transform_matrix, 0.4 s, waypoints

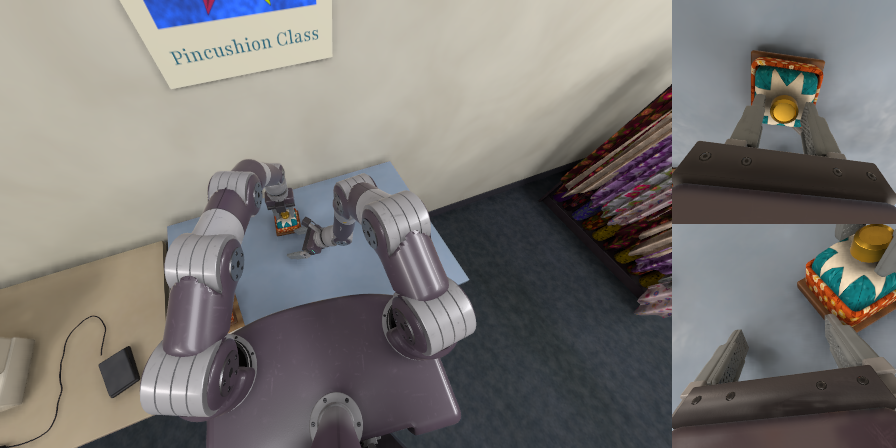R 461 39 20, 31 74 -60, 92 -39 0, 93. L 566 56 74, 1 0 -100, -4 -100 0, 44. Base. Camera 10 -15 882, 50 -11 -86, -22 -98 0
right matrix: 0.233 0.922 0.308 0.461 0.551 -0.386 0.740 0.039 0.801 -0.002 -0.598 0.020; gripper: 0.093
left matrix: 0.999 -0.044 0.006 0.566 -0.044 -0.999 -0.002 0.056 0.006 0.002 -1.000 0.074; gripper: 0.044
base: 0.000 0.000 0.000

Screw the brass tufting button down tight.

right matrix: 0.233 0.922 0.309 0.462 0.551 -0.387 0.739 0.039 0.801 -0.002 -0.598 0.020; gripper: 0.094
left matrix: 0.866 0.499 0.011 0.566 0.499 -0.866 -0.003 0.056 0.008 0.008 -1.000 0.075
